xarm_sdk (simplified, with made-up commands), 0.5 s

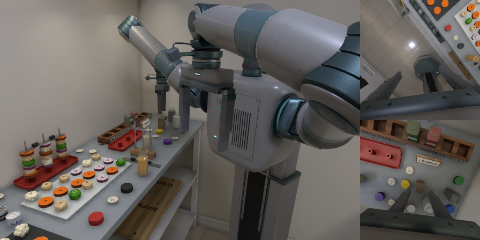R -65 -711 121, 0 0 -100, -78 -63 0, 61. L 349 94 329, 0 0 -100, 0 -100 0, 128. Base. Camera 740 508 563, -58 -75 -32, -79 61 2
right.set_servo_cartesian([-65.4, -710.7, 121.2, 179.9, 0.0, -51.0])
right.set_gripper_position(407)
left.set_servo_cartesian([349.1, 94.4, 329.2, -180.0, 0.1, 0.0])
left.set_gripper_position(850)
base.move(0.0, 0.0, 0.0)

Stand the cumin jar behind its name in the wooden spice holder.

right.set_servo_cartesian([-64.2, -712.1, 69.4, 180.0, 0.1, -51.0])
left.set_servo_cartesian([349.4, 93.8, 329.1, -180.0, 0.1, 0.0])
